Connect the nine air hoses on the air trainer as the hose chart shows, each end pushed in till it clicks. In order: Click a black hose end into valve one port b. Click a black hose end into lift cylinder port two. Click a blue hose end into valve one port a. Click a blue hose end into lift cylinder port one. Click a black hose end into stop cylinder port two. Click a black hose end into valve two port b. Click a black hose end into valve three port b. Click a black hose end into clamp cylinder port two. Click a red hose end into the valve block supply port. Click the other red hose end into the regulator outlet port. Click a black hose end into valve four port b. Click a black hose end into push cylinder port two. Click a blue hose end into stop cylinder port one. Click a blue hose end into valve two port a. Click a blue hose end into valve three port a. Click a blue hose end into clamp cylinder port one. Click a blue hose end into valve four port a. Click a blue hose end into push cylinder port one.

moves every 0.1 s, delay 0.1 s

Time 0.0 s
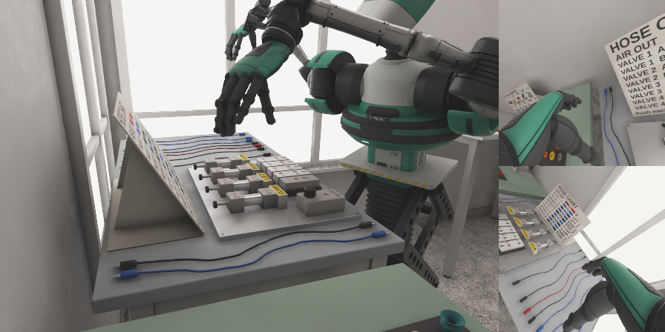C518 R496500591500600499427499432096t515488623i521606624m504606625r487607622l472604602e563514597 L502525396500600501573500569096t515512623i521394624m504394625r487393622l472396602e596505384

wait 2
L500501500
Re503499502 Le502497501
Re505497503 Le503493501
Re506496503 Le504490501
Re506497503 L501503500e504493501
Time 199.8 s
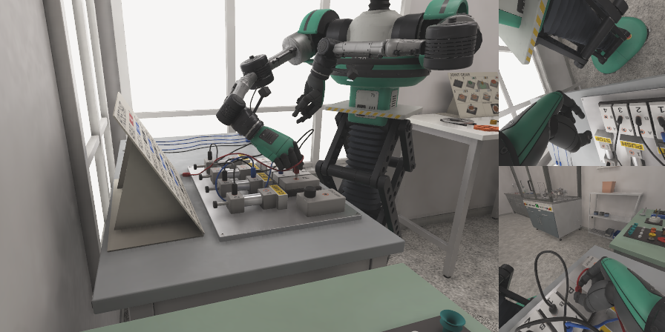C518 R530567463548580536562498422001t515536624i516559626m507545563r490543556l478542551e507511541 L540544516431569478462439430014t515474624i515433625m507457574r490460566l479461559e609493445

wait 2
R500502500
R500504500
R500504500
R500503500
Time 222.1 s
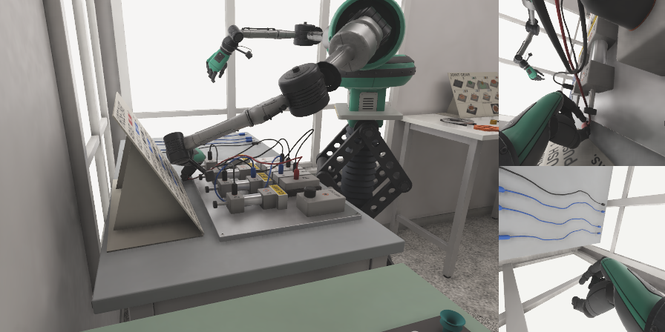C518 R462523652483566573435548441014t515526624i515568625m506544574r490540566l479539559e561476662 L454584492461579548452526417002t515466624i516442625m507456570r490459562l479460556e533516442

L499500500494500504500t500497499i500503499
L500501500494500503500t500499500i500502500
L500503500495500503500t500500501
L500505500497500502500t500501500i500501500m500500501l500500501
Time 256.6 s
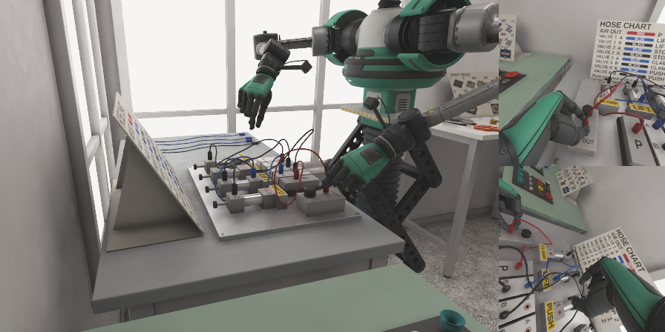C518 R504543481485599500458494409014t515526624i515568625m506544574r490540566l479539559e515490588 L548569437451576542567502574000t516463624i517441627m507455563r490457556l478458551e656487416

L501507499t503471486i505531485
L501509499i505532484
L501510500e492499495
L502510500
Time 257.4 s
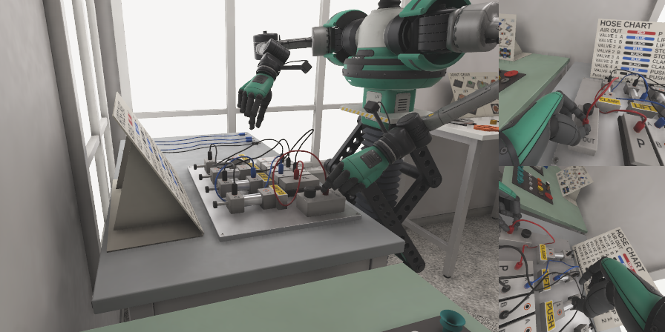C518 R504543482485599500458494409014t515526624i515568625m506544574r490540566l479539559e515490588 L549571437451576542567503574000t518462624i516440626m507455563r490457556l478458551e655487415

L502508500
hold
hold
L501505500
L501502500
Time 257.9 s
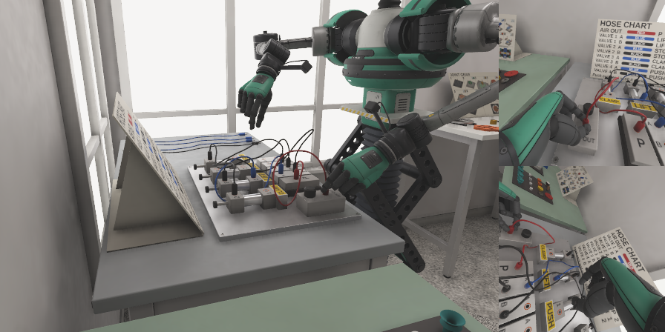C518 R504543482485599500458494409014t515526624i515568625m506544574r490540566l479539559e515490588 L549571437451576542567503574000t518462624i516440627m507455563r490457556l478458551e655487415

L500499500
L500497500
hold
Lt501479491i505526489
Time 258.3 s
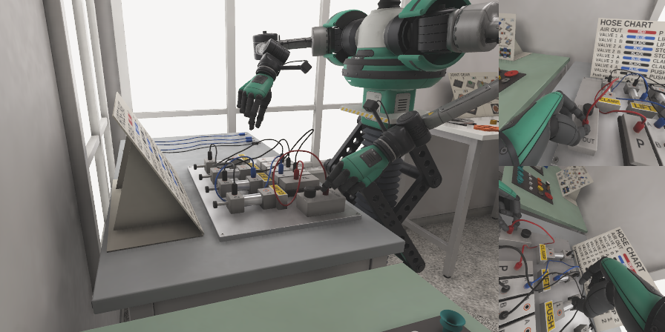C518 R504543481486599500458494409014t515526624i515568625m506544574r490540566l479539559e515490588 L548570437452577542567502574000t517462624i515440626m507455563r490457556l478458551e655486415

Lt502477491i505528488
Lt503474489i506530486
Lt502479491i505524490
Lt500492498i501508498
L501500500t500501500i500499500
Li500499500
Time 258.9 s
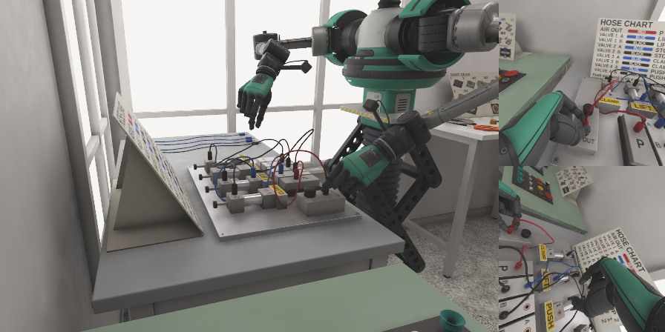C518 R504543481485599500458494409014t515526624i515568625m506544574r490540566l479539559e515490588 L549570437452577542567502574001t517464625i515439627m507455563r490457556l478458551e655486415

L501499499t500502499i500498499
L504494497t500502499i500498499
L508487493t500505499i500495499m500500502r500501501l500501501
L513477489t499508500i499493499m500502504r500503503l500500503
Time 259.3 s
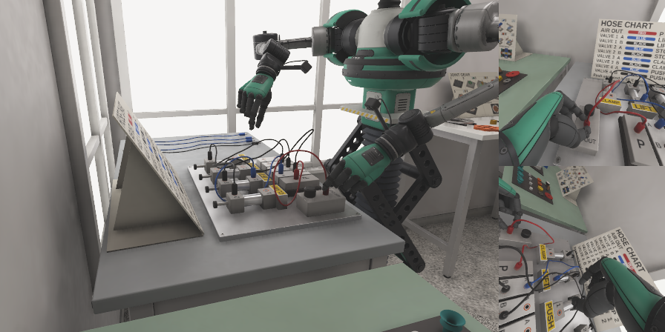C518 R504543481486599500458494409014t515526624i515568625m506544574r490540566l479539559e515490588 L550568436451577542567502574006t517466624i515436626m507455563r490458556l478458551e658485417

L515469486501500500500t499507501i500496500m500501507r500502506l500501504
L511462488503501499500m500500504r500501504l501503504
L504458492506503498500i500501500m500500503r500500503l501502505
L492464501508506497500m499500502r500500502
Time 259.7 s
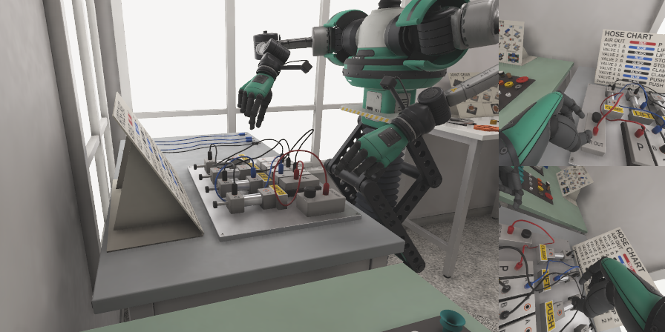C518 R505543481485599500458494409014t515526624i515568625m506544574r490540566l479539559e515490588 L555553431453576546568498573014t516474625i515432626m507456569r490460561l478461556e665471423

L480476509509507496500r500500502
L474485515510507496500m500500502r500500502l500500502
L473489516511506496500m500500502r500500502
L474491517511506496500m500500502r500500502
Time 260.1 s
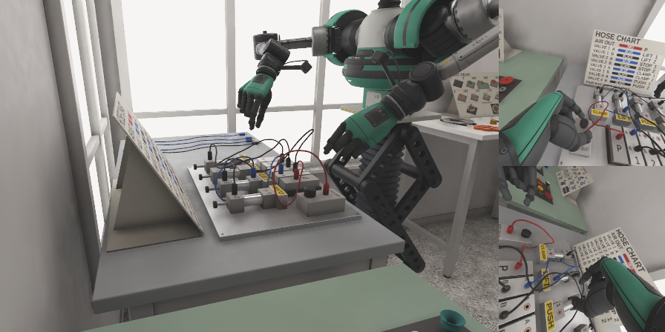C518 R504543481485599500458494409014t515526624i515568625m506544574r490540566l479539559e515490588 L546545437463571560574484565014t516474625i515432625m506457571r490460564l478461559e649456418

L475493517511506496500m500500502r500500502
L479495514510506497500m500500502
L485497510509506497500m500499502
L492498505506504498500t499500500
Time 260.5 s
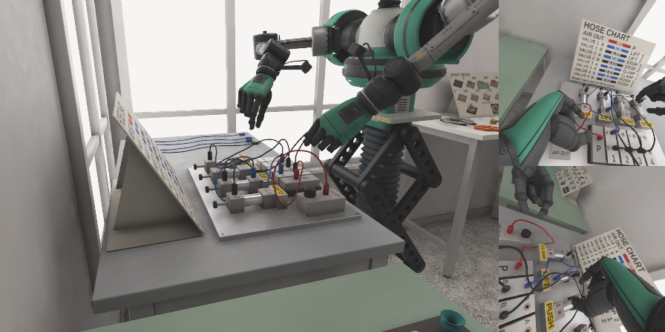C518 R504543481485599500458494409014t515526624i515568625m506544574r490540566l479539559e515490588 L538543443473563573578471555014t516474625i515432625m506457574r490460566l478461560e631448417

hold
hold
hold
hold
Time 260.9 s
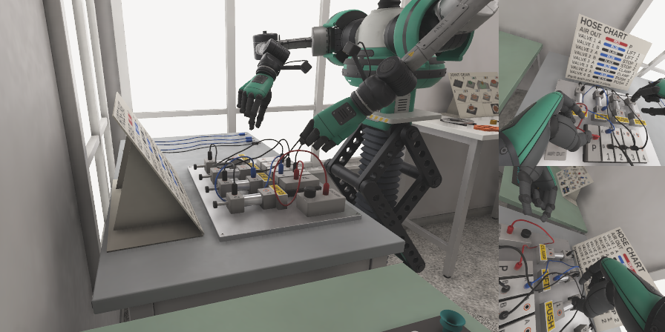C518 R504543481485599500458494409014t515526624i515568625m506544574r490540566l479539559e515490588 L538543444474561575579469553014t515474625i515432625m506456574r490460566l478461560e629447417

B499497504
B498490511
B496482520
R500499504499500500500 B494474528
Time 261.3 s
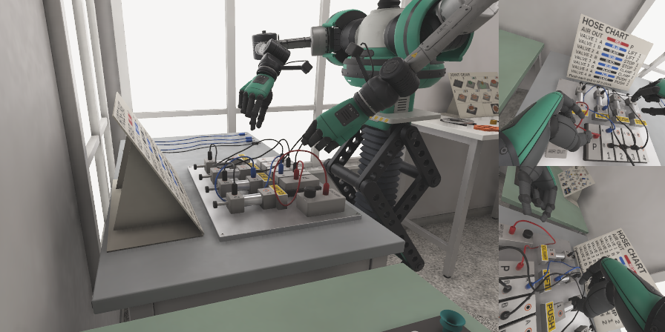C518 R506543481486599500461494408014t515526624i515568625m506544574r490540566l479539559e513490589 L540543444472561574577469555014t515474625i515432625m506456574r490460566l478461560e632447422

B492466536
B491459543
B490454549
B490450554
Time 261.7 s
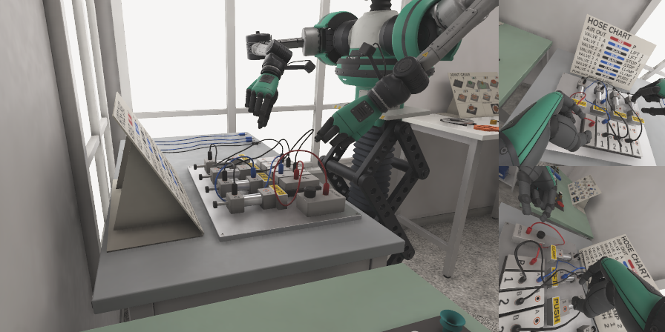C518 R511543486486599497472493404014t515526624i515568625m506544574r490540566l479539559e506490594 L550543454463561570570469564014t515474625i515432625m506456574r490460566l478461560e643447442

B490447557
B489445559
B489445559
B489446557
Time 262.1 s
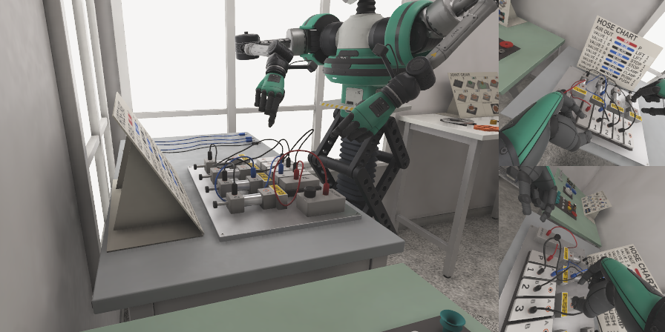C518 R517543493486599495489493401014t515526624i515568625m506544574r490540566l479539559e494490598 L561543468452561563558469575014t515474625i515432625m506456574r490460566l478461560e655447471

B490449554
B490453550
B491459544
B492466537
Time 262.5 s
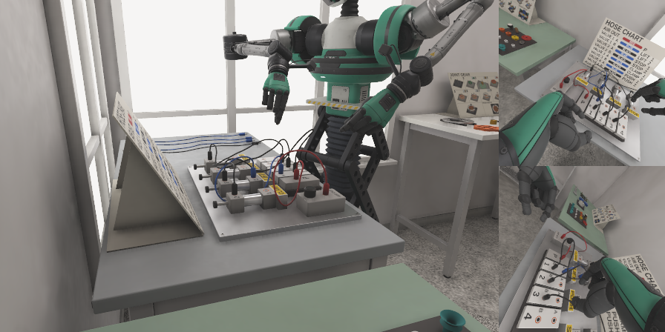C518 R521543501487599493503493400014t515526624i515568625m506544574r490540566l479539559e484490601 L568542482443561555547469583014t515474625i515432625m506456574r490460566l478461560e662447499

B494473529
B496481521
B498489512
hold
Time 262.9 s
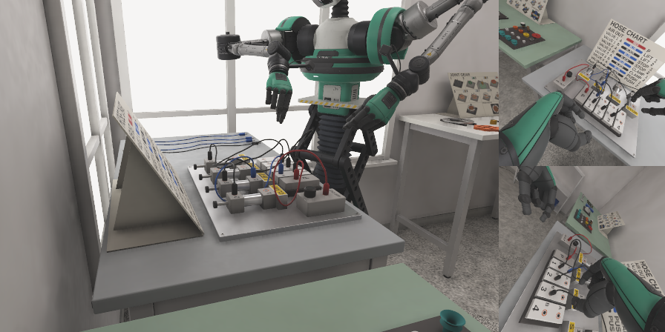C518 R523543504488599492510493401014t515526624i515568625m506544574r490540566l479539559e479490601 L571542488440561551541469586014t515474625i515432625m506456574r490460566l478461560e663447511

hold
hold
hold
hold
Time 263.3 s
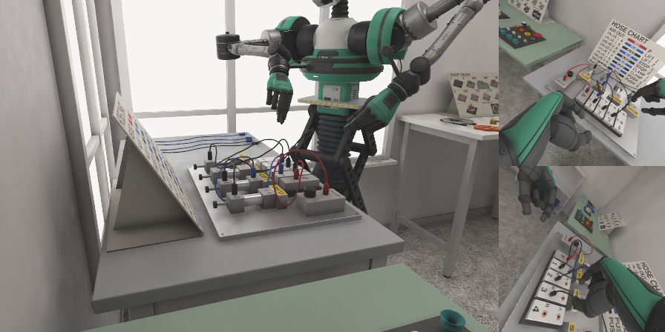C518 R523543503488599492510494401014t515526624i515568625m506544574r490540566l479539559e479490601 L571543487440561551541469586014t515474625i515432625m506456574r490460566l478461560e663447511

hold
hold
hold
R500500501495499498500
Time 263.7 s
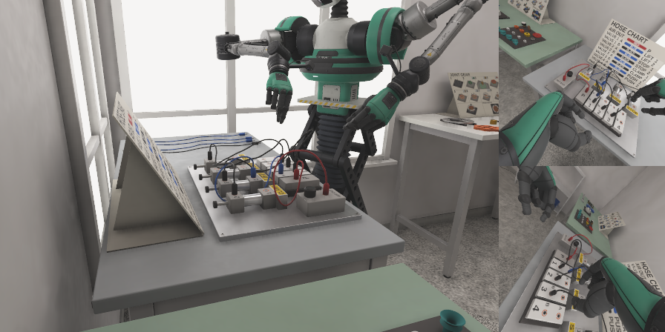C518 R523543503488599492510493401014t515526624i515568625m506544574r490540566l479539559e479490601 L571543487440561551541469586014t515474625i515432625m506456574r490460566l478461560e663447511

R499500502490497495500 L500500501498501501500
R498500505484494490500 L499500502497501502500
R497500508480492487500 L498500503496501502500
R496501512478490484500 L498501504496502502500
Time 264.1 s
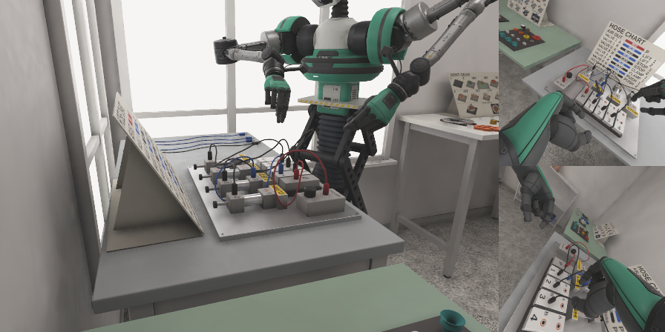C518 R523543504501596472515472405014t515526624i515568625m506544574r490540566l479539559e475497613 L571543488439562550543473586014t515474625i515432625m506456574r490460566l478461560e666450511

R495502514479489481500 L497502505495502502500
R495505517482487479500 L497503504495501502500
R495506519484485478500 L497503503496501502500
R492505521487484478500e492462505 L497504503496501502500
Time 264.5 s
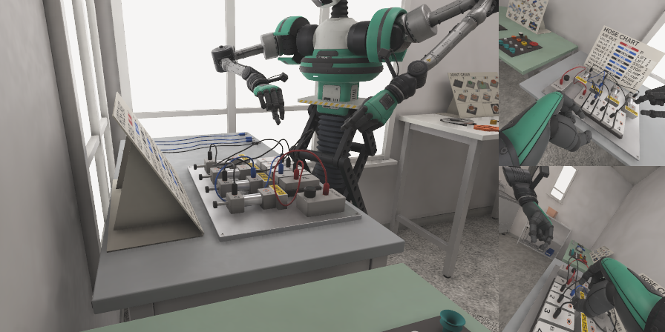C518 R523544510533581451519444420014t515526624i515568625m506544574r490540566l479539559e471498627 L569544489438563547545480587014t515474625i515432625m506456574r490460566l478461560e671456512

R489505524491484479500e496468495 L497505503496501502500
R491508530496479481500 L496506502496501502500
R490508534498476483500 L497506501496500501500
R489510538501472488500e502496485 L497508500496499500500
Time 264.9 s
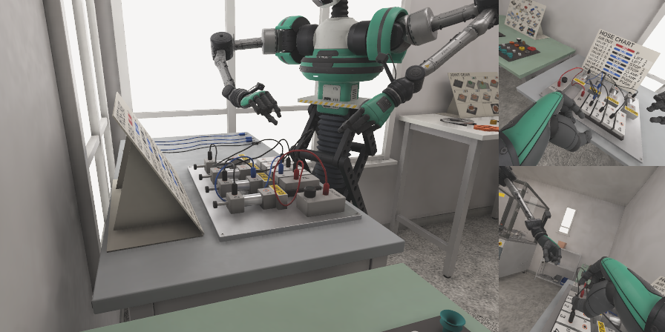C518 R520546522566562457521430431014t515526624i515568625m506544574r490540566l479539559e470488625 L568546490437565544547486587014t515474625i515432625m506456574r490460566l478461560e675464512

R489510541502470492500e502506488 L497507500497499500500
R490510541501468498500e503510489 L497507498498498499500
R491511540500468502500e503511488 L498507497498497498500
R492509538497469505500 L498506496499497498500
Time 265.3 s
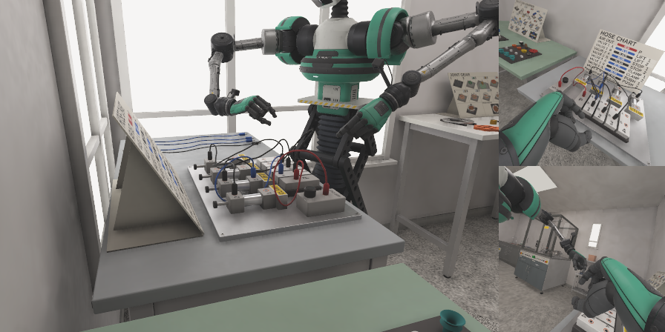C518 R516549540580559489545429446014t515526624i515568625m506544574r490540566l479539559e471491621 L567549489437567539544489589014t515474625i515432625m506456574r490460566l478461560e677471512

R493510537494470506500 L499507496500497498500
R493508535491471507500e504503488 L500506495500496498500
R493508534489471507500e503505491 L500506495501496497500
R494508533487472506500e503501492 L500505495502496497500
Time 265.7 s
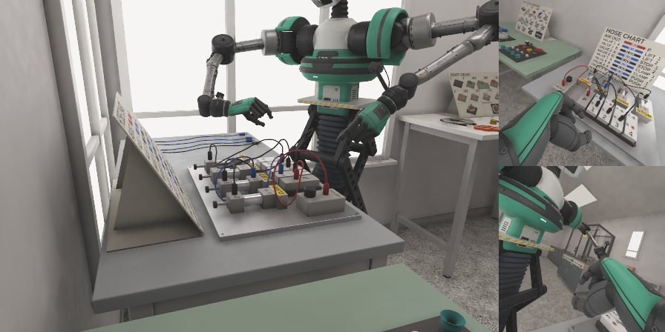C518 R513554556573567513568430478014t515526624i515568625m506544574r490540566l479539559e473493617 L567552487437569537539487591014t515474625i515432625m506456574r490460566l478461560e677473511

R495509531485473505500 L500506495502496496500
R495508530483473504500 L500503494501496496500
R495509529482473503500 L501505495502496496500
R495508527481474501500 L501504494502496496500
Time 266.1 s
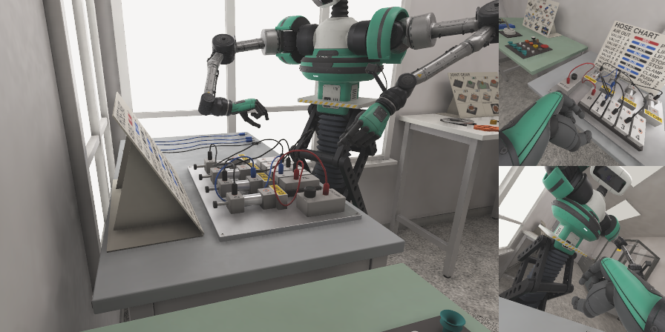C518 R511558569562575522572434521014t515526624i515568625m506544574r490540566l479539559e473492616 L567555485439571535533482593014t515474625i515432625m506456574r490460566l478461560e676475510

R495507526481475499500 L500503494503496495500
R495508526481476498500 L500503495503495495500
R495508525480476496500 L501503495503495495500
R495508523480476495500 L501502494503495495500
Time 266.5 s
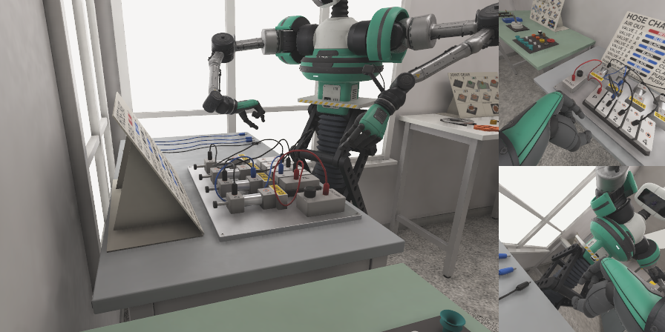C518 R508561580557580521557444560014t515526624i515568625m506544574r490540566l479539559e472491619 L567556482442574534526477594014t515474625i515432625m506456574r490460566l478461560e675477509

R495508522480476493500 L501503494504495495500
R495509521481476492500 L501503494504495495500
R495510520482477491500e498497509 L501503494504495495500
R495510518482477490500e498494506 L501502494504495494500
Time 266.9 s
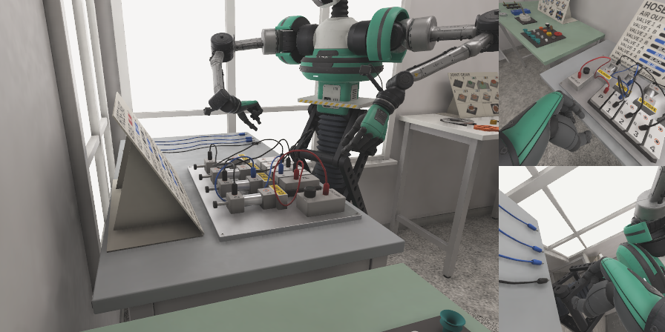C518 R506565589559579518526460588014t515526624i515568625m506544574r490540566l479539559e471490624 L568558480445576535517469594014t515474625i515432625m506456574r490460566l478461560e675482508

R495510517482477488500e498496508 L501502495504495494500
R496510516483477487500e499500509 L501502496505495493500
R496511515484478486500e499501510 L501501496505494493500
R497511513486479486500 L501501496505494494500
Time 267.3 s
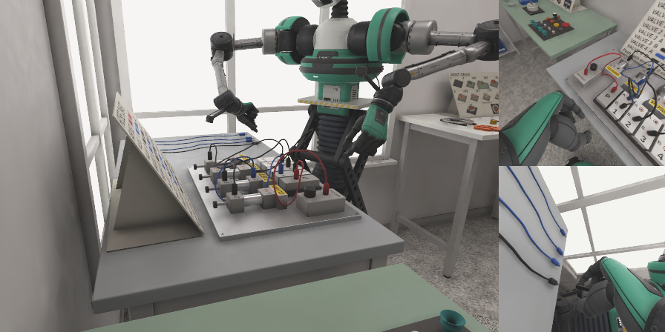C518 R505569596568571519490483598014t515526624i515568625m506544574r490540566l479539559e470489627 L568558478449578536507462592014t515474625i515432625m506456574r490460566l478461560e674489507

R497512510487480487500 L501502496505495494500
R498511507491485491500 L500500496505495494500
R498511505495493495500 L499500498504495494500
R499508503 L499500499503496495500
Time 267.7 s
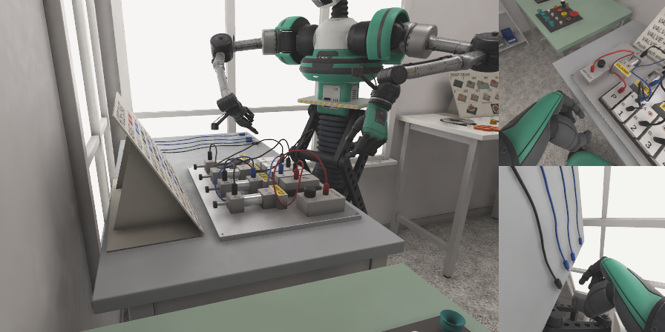C518 R504574600573564524469499595014t515526624i515568625m506544574r490540566l479539559e470492629 L569559476453580538496455589014t515474625i515432625m506456574r490460566l478461560e671497507

R500504501500500500500 L500500500502498497500
hold
hold
R500500500
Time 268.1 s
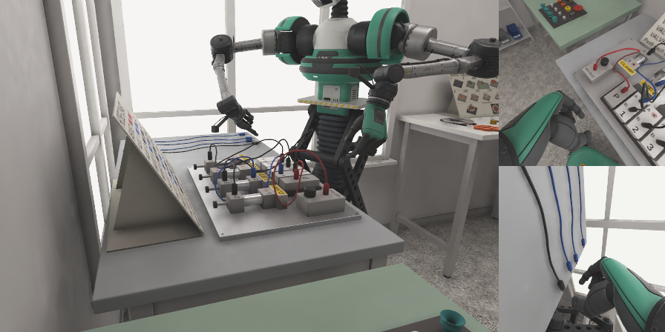C518 R504575600573564524469499595014t515526624i515568625m506544574r490540566l479539559e470492629 L569559476455580538493454589014t515474625i515432625m506456574r490460566l478461560e670499507

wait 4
R500504500
R500510500
R499516500500499500500
R498519500
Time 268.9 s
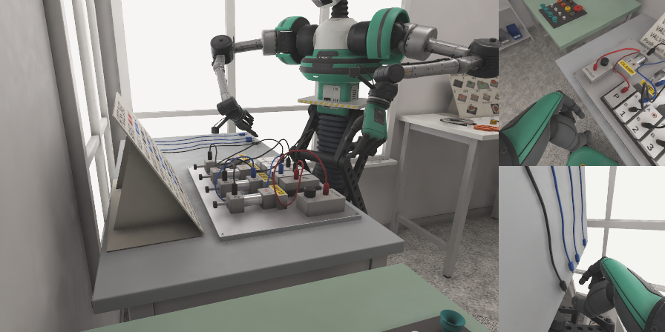C518 R504578600573564524469499595014t515526624i515568625m506544574r490540566l479539559e471494627 L569559476455580538493454589014t515474625i515432625m506456574r490460566l478461560e670499507

R499518500
R500515500
R500512500
R500510500
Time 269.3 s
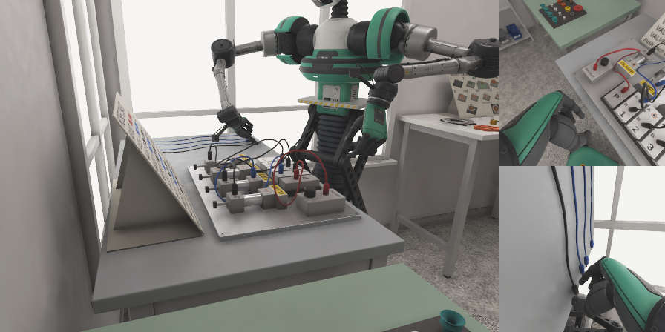C518 R503585600573564525468499595014t515526624i515568625m506544574r490540566l479539559e472498625 L569559476455580538493454589014t515474625i515432625m506456574r490460566l478461560e670499507

hold
R501504501
L499500500
hold
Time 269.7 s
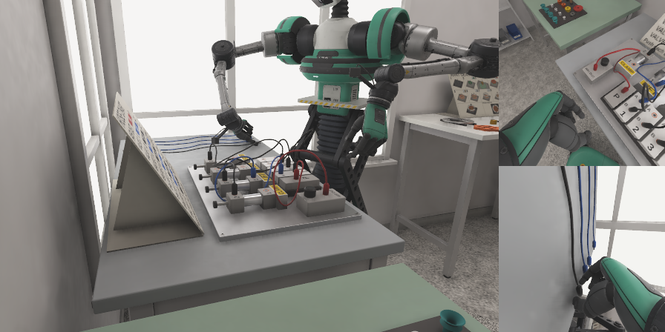C518 R503586600573564525468499595014t513527624i515568625m506544574r490540566l479539559e472498624 L569559476455580538493454589014t515474625i515432625m506456574r490460566l478461560e670500507

Rt502503500i500497500
R501505501t502505500i501495500
hold
R501506501t502505500i501494500
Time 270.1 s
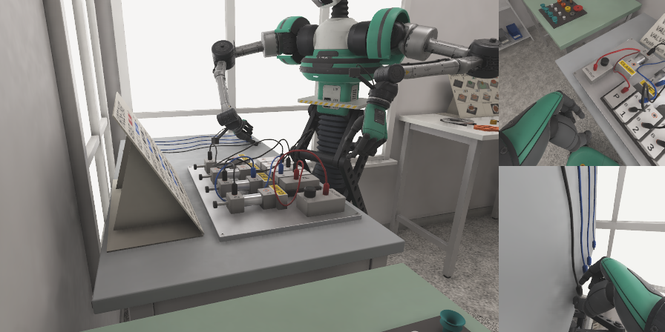C518 R503586600572564526468498595011t513529624i515568626m506544574r490540566l479539559e472498624 L569559476455580538493454589014t515474625i515432625m506456574r490460566l478461560e670500507

Rt502505500i501493500
R501506501t502505500
Rt501505500i501491499
Rt502505500i502490499
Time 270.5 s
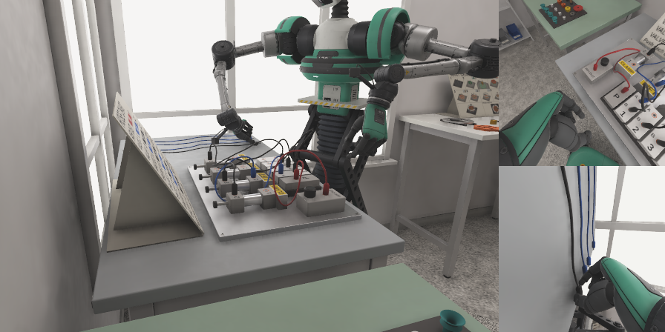C518 R503586600572564526468498595006t513534625i515566627m506544574r490540566l479539559e472498624 L569559476455580538493454589014t515474625i515432625m506456574r490460566l478461560e670500507

Rt502505500i502489499
Rt502505500i502489499
Rt501505500i502487499
Rt501502500i502486498
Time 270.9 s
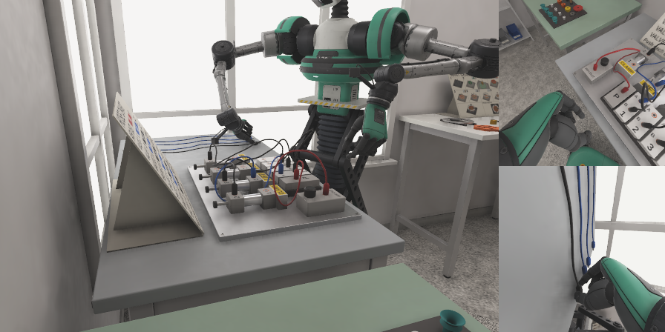C518 R503586600572564526468497595001t514538625i515564628m506544575r490540566l479539559e472498624 L569559476455580538493454589014t515474625i515432625m506456574r490460566l478461560e670500507

Rt501505498i502487496m500500499
Rt502510496i503482494m500500497r500501498l500501498
R501505500t503515494i504478492r500500497l501500497
R500499498t503517494i505474491m500500497l501500497
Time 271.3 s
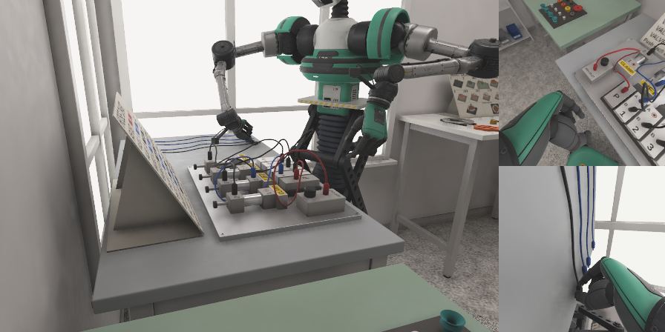C518 R503586600572564527468497595000t514540624i515563627m506544572r490540564l479539558e472498624 L569559476455580538493454589014t515474625i515432625m506456574r490460566l478461560e670500507

R497491495497500501500m500500497r500500497l501500498
R496479488494498506500t502516494m500500497r500500497l500500498
R498469480490496512500i499477491m500500497l500500498
R504467471486493518500t505513496i496484494m500500497r500500497l500500498e497470498
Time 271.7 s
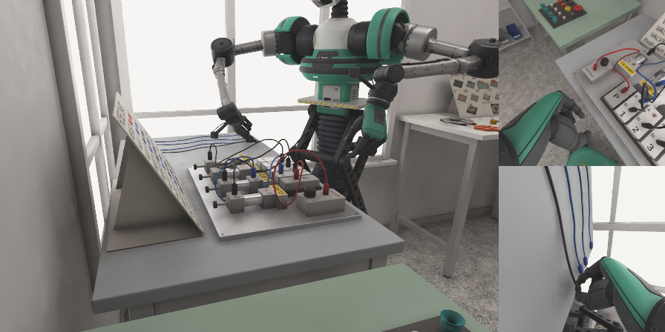C518 R502579595566572523465502594000t511539624i521559627m506544569r490540561l479539555e471493626 L568559476455580538493454589014t515474625i515432625m506456574r490460566l478461560e670500507

R509471464484491521500t507509498i496488496m500500497l500501498
R513475458484488521500t508510497i499489496m500500497r500501497l500501498
R516479455484487520500t506515495i501488496m500500497
R517482454484485519500t503513496i502490497l500501499
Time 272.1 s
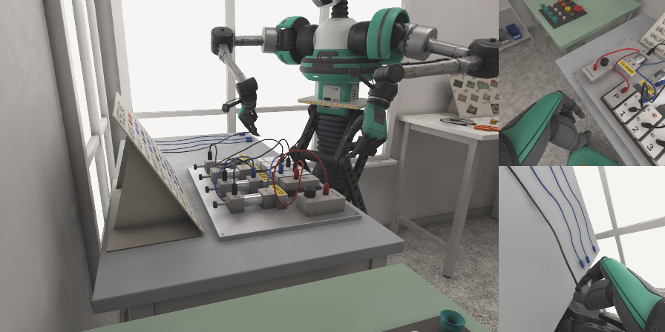C518 R505569578538592513449510585001t517537625i515560627m506544565r490541558l479540552e472483617 L569559476455580538493454589014t515474625i515432625m506456574r490460566l478461560e670500507

R517484454484483518500t501512496m500501498r499501499l500501499
R517485453484482517500t500512496
R517485454484481516500i502488496r499502499
R516486454484480515500t500514495i502486496e521485465
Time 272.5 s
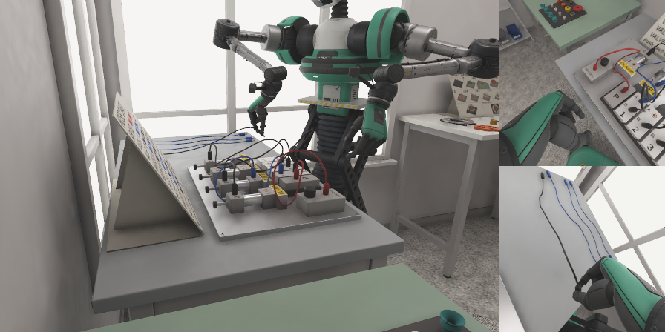C518 R511563558513599497426511566001t517537625i516561627m506545563r490542557l478541551e479477601 L569559476455580538493454589014t515474625i515432625m506456574r490460566l478461560e670500507

R514488455483479514500t500516494i502484495e521484470 Le500503501
R513489457483479512500t500518493i502482494
R512491459483478511500t501518493i503480493
R510491460482477509500t501520492i504478492
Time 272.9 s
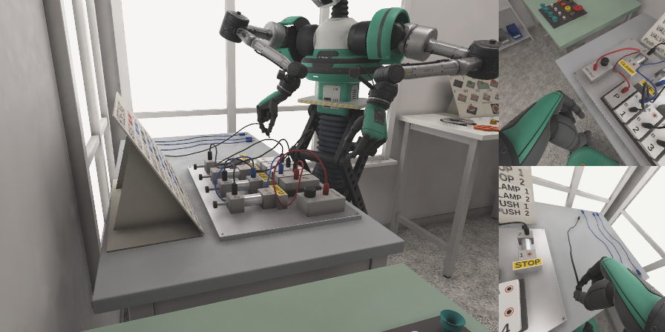C518 R516558539499597475408508538000t516538624i515561627m506545563r490543556l478541551e487471590 L569559476455580538493454589014t515474625i515432625m506456574r490460566l478461560e670500507

R509493462481477508500t501518493e503504495 Le500499500
R507496465481478507500e499509500
R506500468480478506500
R504506471480478504500
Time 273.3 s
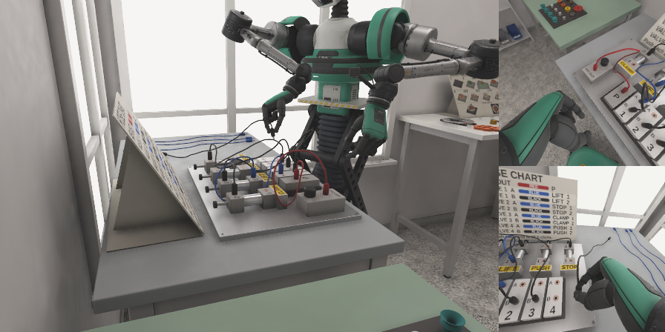C518 R520556523501587450400504505000t516538624i516561627m506545563r490543556l478541551e488473588 L569559476455580538493454589014t515474625i515432625m506456574r490460566l478461560e670500507

R502510474482481503500
R500516482488488502500e496520502
R500519490e495525502
R499517496e497520501
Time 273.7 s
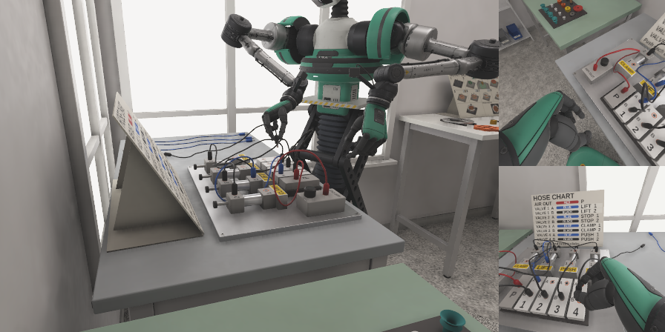C518 R521561514509577436401500486000t516538624i516561627m506545563r490543556l478541551e487479589 L569559476455580538493454589014t515474625i515432625m506456574r490460566l478461560e670500507

R498514499500500500500t501516494i502481494r500501499
R498507500t500511496i501486496m500500499l500501499
R499504500t500509497i501488497
Rt500511496m500499500
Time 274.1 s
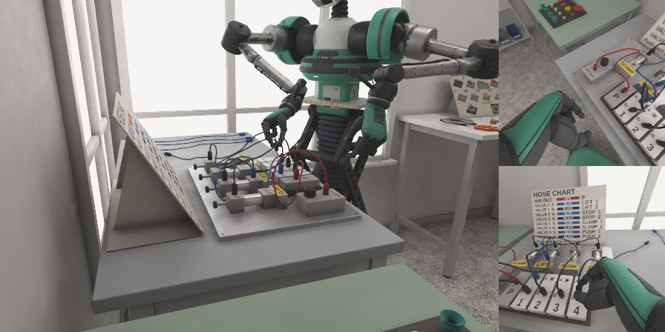C518 R521565513509577436401500486001t516538625i515561627m506545562r490543556l478542551e487483588 L569559476455580538493454589014t515474625i515432625m506456574r490460566l478461560e670500507

Rr500500501l501499501
Rm500500501
hold
hold
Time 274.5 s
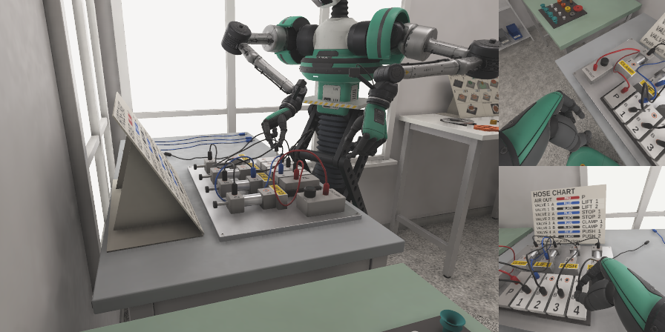C518 R521565513509577436401500486000t515538624i515562627m506545563r490543557l478541552e487483588 L569559476455580538493454589014t515474625i515432625m506456574r490460566l478461560e670500507

R501500501503500504500
R502501500505500508500
R502502499504500507500
R501503499
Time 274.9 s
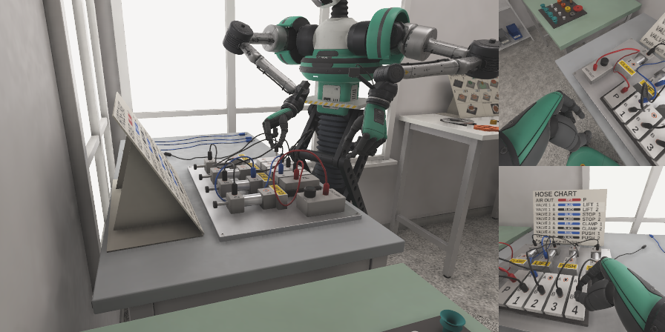C518 R521566513503580440401493485000t515538624i515562627m506545563r490543557l478541552e490483585 L569559476455580538493454589014t515474625i515432625m506456574r490460566l478461560e670500507

R500503500
hold
hold
hold
